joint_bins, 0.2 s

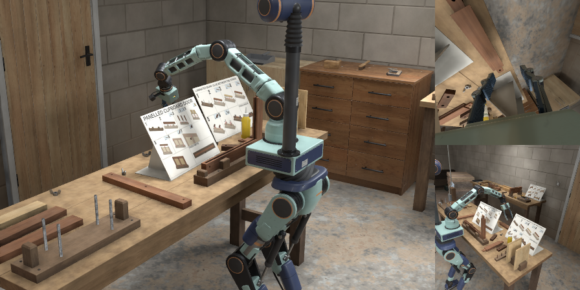R joints 3 51 7 66 -37 59 -62, 707 -116 147, 17 -43 -89, 97 -11 23, 68. Torso joints 350. Base. Camera -1034 2003 905, 54 -78 -32, -82 -57 0

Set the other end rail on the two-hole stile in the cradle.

120 144 128 115 125 147 113 126 128 128 128 128
